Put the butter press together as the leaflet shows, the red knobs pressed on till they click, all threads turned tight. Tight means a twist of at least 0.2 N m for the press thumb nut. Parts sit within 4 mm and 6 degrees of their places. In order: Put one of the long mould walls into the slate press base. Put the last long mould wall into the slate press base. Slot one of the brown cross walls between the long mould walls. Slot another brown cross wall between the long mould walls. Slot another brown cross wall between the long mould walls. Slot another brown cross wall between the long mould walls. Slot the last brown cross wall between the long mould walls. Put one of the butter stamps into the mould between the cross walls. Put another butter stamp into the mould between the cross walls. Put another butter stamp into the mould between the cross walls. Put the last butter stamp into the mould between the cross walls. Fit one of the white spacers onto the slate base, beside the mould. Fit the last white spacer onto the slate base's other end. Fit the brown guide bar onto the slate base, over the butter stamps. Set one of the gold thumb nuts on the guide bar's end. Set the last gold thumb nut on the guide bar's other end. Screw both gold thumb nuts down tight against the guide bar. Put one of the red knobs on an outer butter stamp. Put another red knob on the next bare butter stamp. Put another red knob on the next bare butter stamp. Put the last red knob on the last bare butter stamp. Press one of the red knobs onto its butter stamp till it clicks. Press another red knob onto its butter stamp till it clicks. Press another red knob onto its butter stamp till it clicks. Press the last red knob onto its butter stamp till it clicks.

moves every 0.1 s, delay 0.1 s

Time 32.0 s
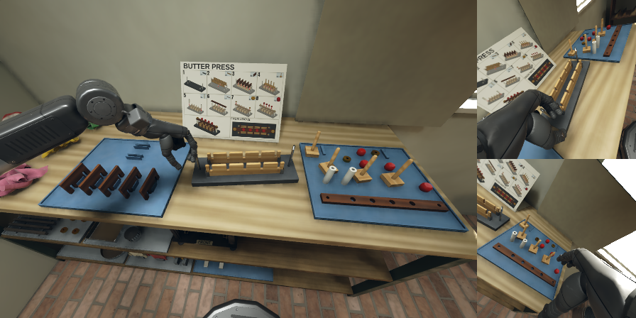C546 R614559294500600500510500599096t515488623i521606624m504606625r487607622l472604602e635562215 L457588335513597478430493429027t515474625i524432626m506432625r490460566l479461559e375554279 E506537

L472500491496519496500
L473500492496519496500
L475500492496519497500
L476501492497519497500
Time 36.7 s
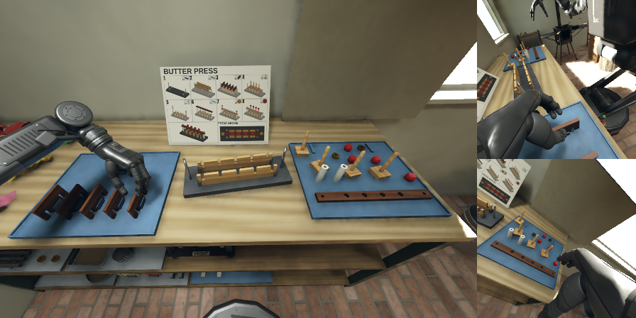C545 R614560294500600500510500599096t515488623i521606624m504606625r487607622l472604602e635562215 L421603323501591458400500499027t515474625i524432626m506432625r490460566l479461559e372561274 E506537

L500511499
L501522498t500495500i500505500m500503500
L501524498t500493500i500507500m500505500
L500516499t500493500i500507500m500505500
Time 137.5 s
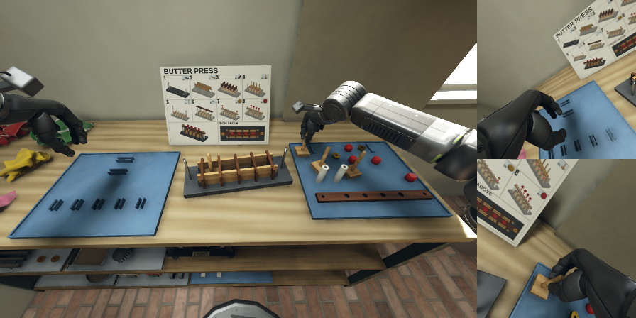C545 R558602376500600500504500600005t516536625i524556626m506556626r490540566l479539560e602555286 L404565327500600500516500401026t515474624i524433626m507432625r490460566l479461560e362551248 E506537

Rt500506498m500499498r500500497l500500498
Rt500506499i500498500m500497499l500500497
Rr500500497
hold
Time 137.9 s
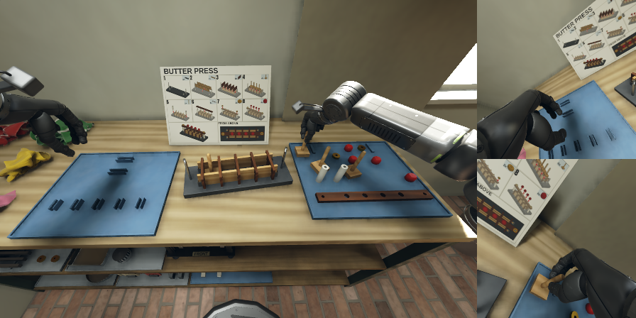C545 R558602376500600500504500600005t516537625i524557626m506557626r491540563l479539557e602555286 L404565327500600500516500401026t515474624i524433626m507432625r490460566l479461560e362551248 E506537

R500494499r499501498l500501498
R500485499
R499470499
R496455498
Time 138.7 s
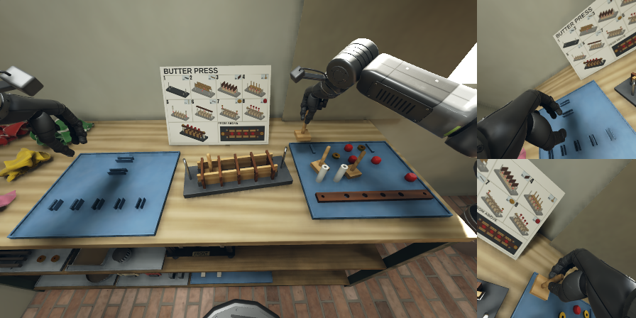C546 R549577375500600500503500600005t516537625i524557626m506557626r490541561l478540555e597543289 L404565327500600500516500401026t515474624i524433626m507432625r490460566l479461560e362551248 E506537

R450484491500497500500
R447490489501497500500e474491512
R447493485501497500500e475491510
R448496481501497500500e474492510
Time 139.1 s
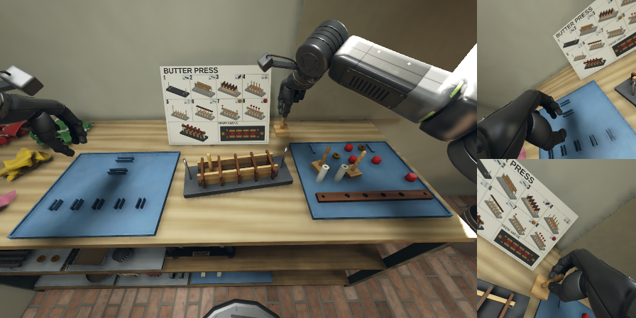C546 R528573371500600501499499600005t516537625i524557626m506557626r490541561l478540555e587539294 L404565327500600500516500401026t515474624i524433626m507432625r490460566l479461560e363551248 E506537

R449497477501497500500e476494508
R452498474501497501500e478495507
R454498470500497501500
R456499467500497500500
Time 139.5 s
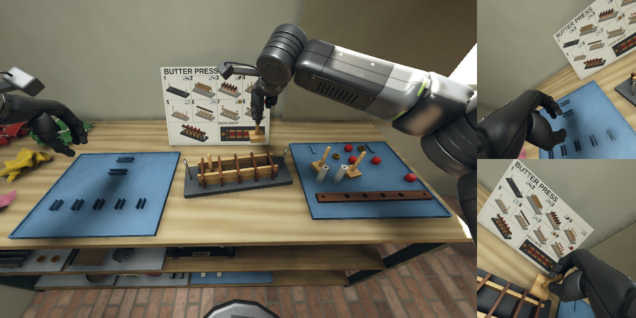C545 R507573361500600502495498600005t516537625i524557626m506557626r490541561l478540555e578537297 L404565327500600500516500401026t515474624i524433626m507432625r490460566l479461560e363551249 E506537

R457502466501497500500i499497499
R458508466501497500500
R467517473
R484528486e490510504
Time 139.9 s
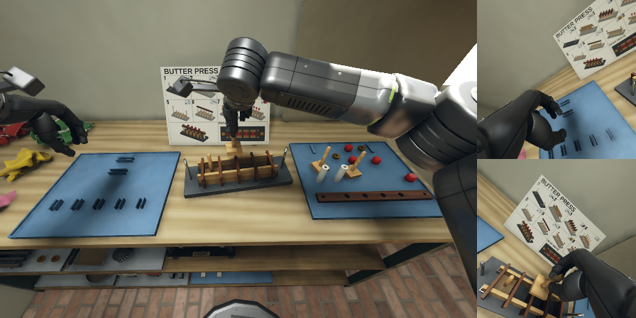C545 R490576349500600503491497600004t516537625i524556626m506557626r490541561l478540555e569538299 L405565327500600500516500401026t515474624i524433626m507432625r490460566l479461560e363551249 E506537

R497528496
R502516499
R501504499
hold
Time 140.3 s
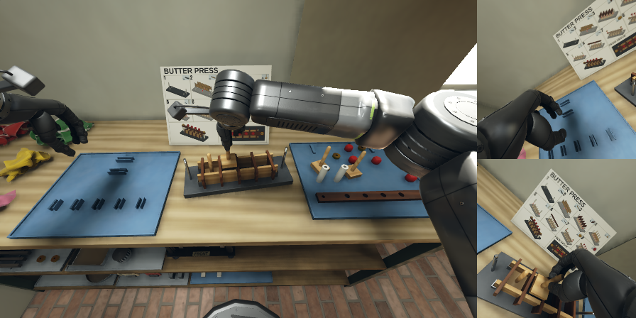C546 R489584347500600503491497600004t516537625i524556626m506556626r490541561l478540555e569541300 L405565327500600500516500401026t515474624i524433626m507432625r490460566l479461560e363551249 E506537

hold
hold
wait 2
R501501499
R501503498500501501500
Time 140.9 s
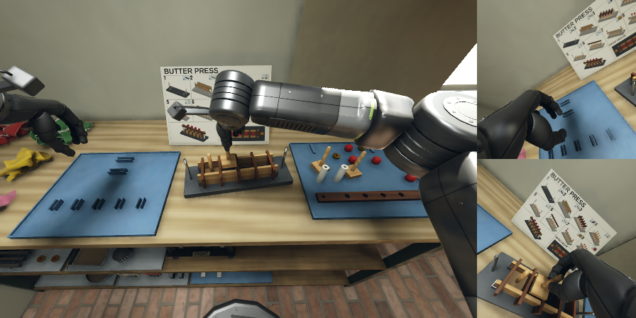C545 R489584348500600503491497600004t516537625i524556626m506556626r490541561l478540555e569541300 L405565327500600500516500401026t515474624i524433626m507432625r490460566l479461560e363551249 E506537

R501504498
R501504499
R501506499
R500507499
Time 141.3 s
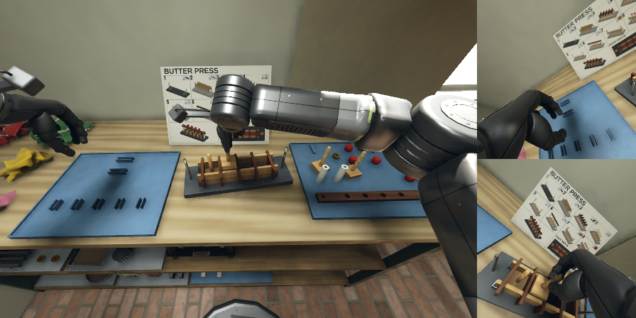C545 R489586348499600503492497600004t516537625i524556626m506556626r490541561l478540555e569542300 L405565327500600500516500401026t515474624i524433626m507432625r490460566l479461560e363551249 E506537

R500505499
R501502499
R501500499
hold
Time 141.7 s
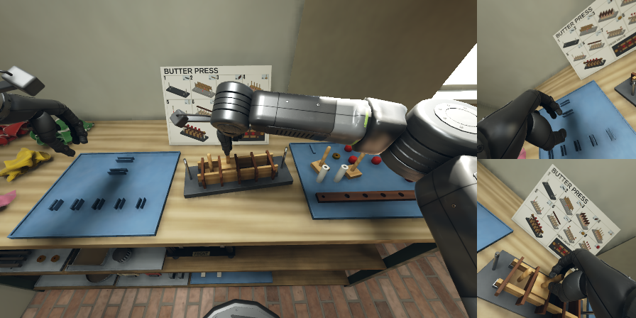C545 R489589348499600503492497600004t516537625i524556626m506556626r490541561l478540555e569543300 L405565327500600500516500401026t515474624i524433626m507432625r490460566l479461560e363551249 E506537

hold
hold
hold
R501507498
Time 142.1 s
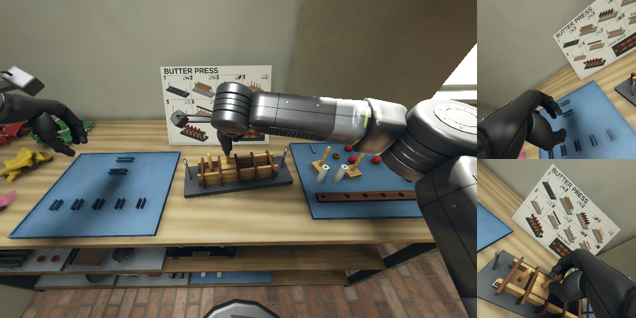C545 R489589348499600503492497600004t516537625i524556626m506556626r490541561l478540555e569543300 L405565327500600500516500401026t515474624i524433626m507432625r490460566l479461560e363551249 E506537

R501516498
R501522499
R501519500
R501513499
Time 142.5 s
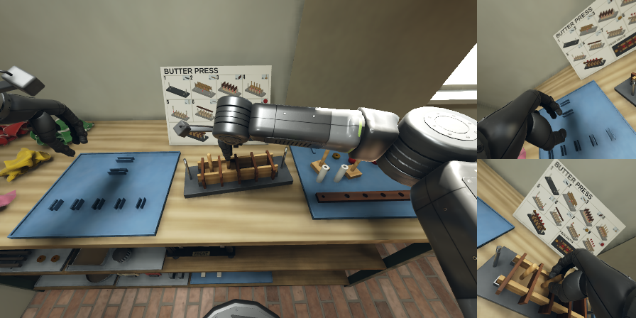C545 R489595348499600503492497600004t516537625i524556626m506556626r490541561l478540555e569547300 L405565327500600500516500401026t515474624i524433626m507432625r490460566l479461560e363551249 E506537

R501507498t500503499i499498499m500498499e499501500
R501502499t500501500i500499500m500499500
R501500499t500499500i500501500m500501500
R501500499t500499500i500502500m500502500
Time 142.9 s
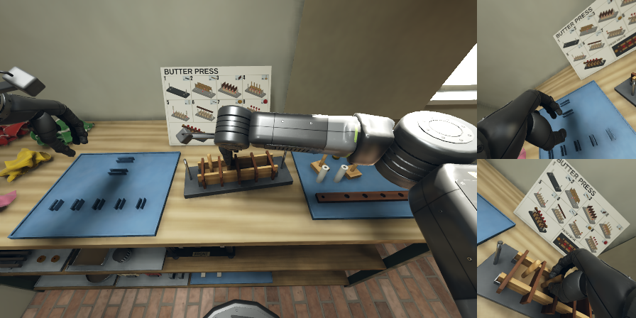C545 R489599348499600503492497600006t516536625i524557626m507557626r490541561l478540555e569548301 L405565327500600500516500401026t515474624i524433626m507432625r490460566l479461560e363552249 E506537

Rt500498500i500502500m500502500
Rt500497500i500503500m500503500
Rt500495500i500505500m500505500r500500501l500500501
Rt500491500i500510500m500510500r500500502l500500502
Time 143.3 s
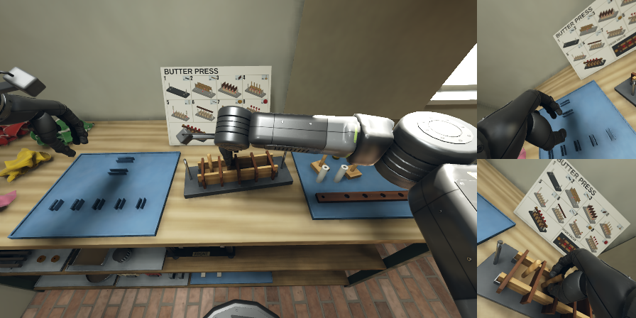C545 R489599348499600503492497600013t516533625i524560626m507561626r490541561l478540555e569549301 L405565327500600500516500401026t515474624i524433626m507432625r490460566l479461560e363552249 E506537

Ri500508500
Rr500500502l500500502
Rr500500502
Rm500500499r500500502l500500502
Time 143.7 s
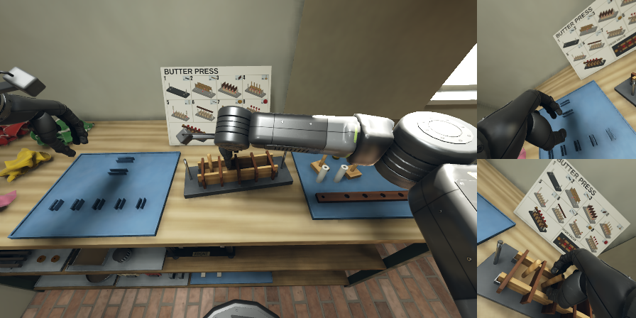C545 R489599348499600503492497600028t515526625i524568626m507569626r490541564l478540558e569549301 L405565327500600500516500401026t515474624i524433626m507432625r490460566l479461560e363552249 E506537

R501494499r500500502l501500501
R501484499
R501475499r500499501l501499501
R501472499t500500499
R507471500
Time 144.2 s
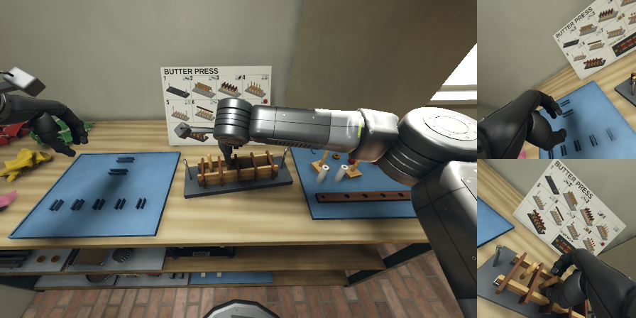C545 R489594348499600503492497600028t515525625i524568626m507569625r490541566l479540559e569546300 L405565327500600500516500401026t515474624i524433626m507432625r490460566l479461560e363551249 E506537

R520468502
R534471503500499500500e528485491
R545478504499498500500e537490488
R550487504499497500500e540497486
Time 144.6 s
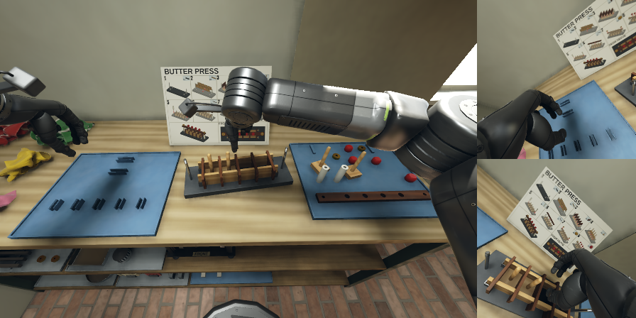C545 R496582348499600503491497600028t516525624i524568626m507569625r490540566l479539560e576540298 L405565327500600500516500401026t515474624i524433626m507432625r490460566l479461560e363552249 E506537

R552493505499496500500e540501484
R552495505500496500500
R552496505500496500500
R552497505499496500500
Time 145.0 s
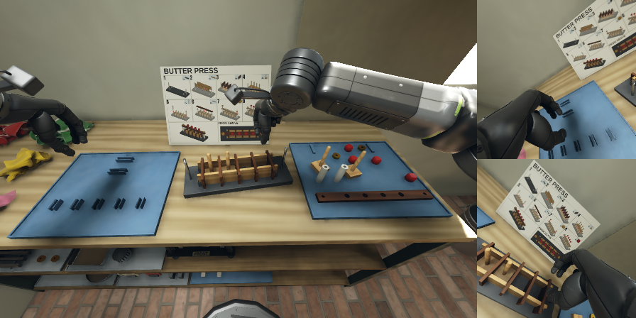C546 R517578351499600502486498599028t515525624i524568626m507569625r490540566l479539560e592540291 L404565327500600500516500401026t515474624i524433626m507432625r490460566l479461560e363551249 E506537

R552499505499496499500
R552500505499497499500
R552500504500497500500e528505477
R552501505500496500500e526504476
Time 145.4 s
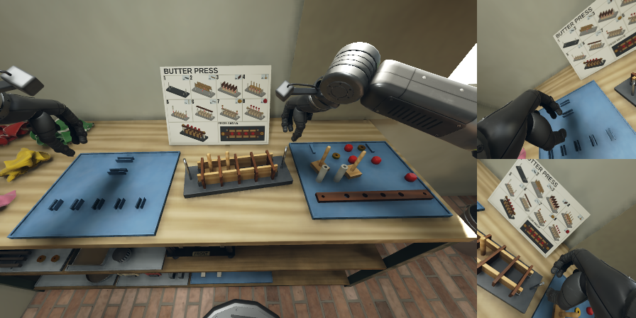C546 R540578353500600501481499598028t515525624i524568626m507569625r490540566l479539560e609544280 L404565327500600500516500401026t515474624i524433626m507432625r490460566l479461560e362551248 E506537

R553502505499496500500
R553504505499496500500
R551509505
R541516504
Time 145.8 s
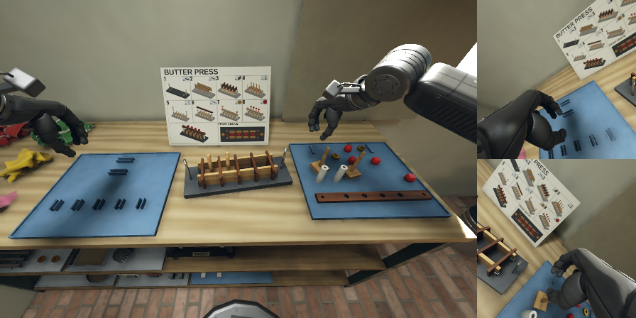C545 R561580356500600500475500597028t515525624i524568626m507569625r490540566l479539560e617548272 L404565327500600500516500401026t515474624i524433626m507432625r490460566l479461560e362552249 E506537

R522525501
R507526499
R500516499
R500504499
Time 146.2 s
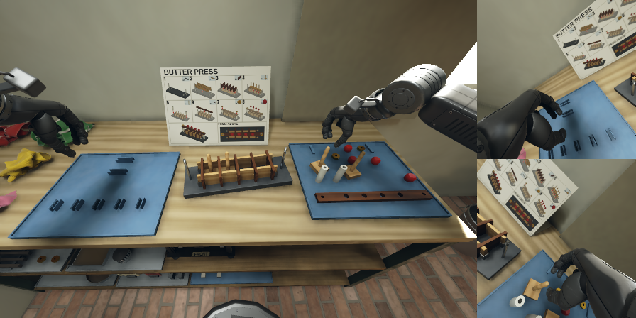C545 R569588357500600499475500597028t515525624i524568626m507569625r490540566l479539560e619552269 L404565327500600500516500401026t515474624i524433626m507432625r490460566l479461560e362552249 E506537

hold
hold
hold
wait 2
R500509499
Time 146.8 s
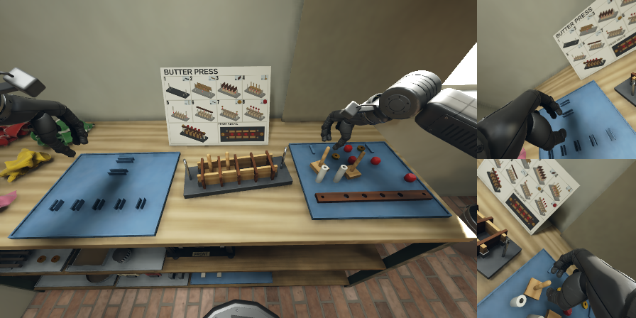C545 R569590357500600500475500597028t515525624i524568626m507569625r490540566l479539560e620552269 L404565327500600500516500401026t515474624i524433626m507432625r490460566l479461560e362552249 E506537

R500519499e501504499
R500525499
R501522499t500501500i500496499m500498500
R500518499t500504500i500494499m500495500
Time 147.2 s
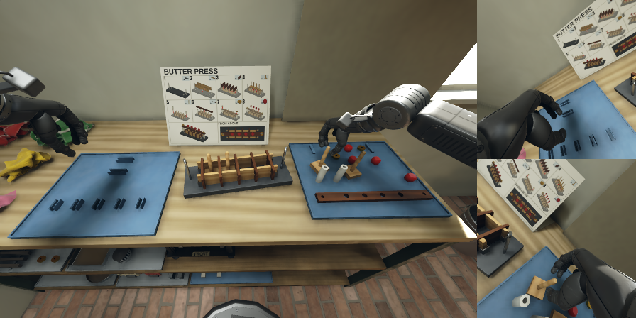C545 R569598357500600500475500597027t515526624i524568625m507568625r490540566l479539560e620554268 L404565327500600500516500401026t515474624i524433626m507432625r490460566l479461560e362552249 E506537

R500514499i500495500
R500506499i500496500m500495500
Rt499503500i500496500m500495500
Rt499503500i500496500m500495500
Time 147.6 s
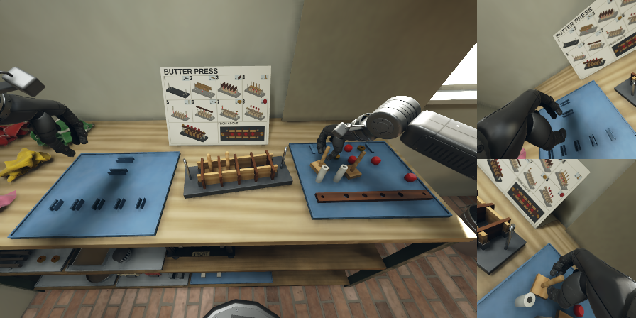C545 R569602357500600500475500597017t515529624i524561625m506562625r490540566l479539560e620556268 L404565327500600500516500401026t515474624i524433626m507432625r490460566l479461560e362552249 E506537

Rt500503500i500496500m500495500
Rt500503500i500496500m500495500
Rt500503500i500496500m500495500
Rt500504500i500496500m500495500
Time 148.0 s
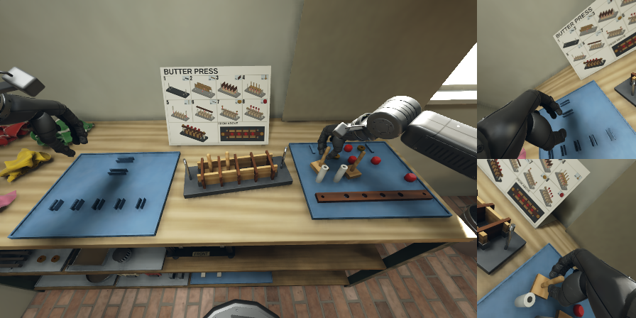C545 R569602357500600500475500597009t515533624i524557625m507556625r490540566l479539560e620556268 L404565327500600500516500401026t515474624i524433626m507432625r490460566l479461560e362552249 E506537

Rt500504500i500495500m500499500
Rt500499500i500495500
Rt500503499i499499499m500497498
Rt500505498m499496498r500501498l500500498
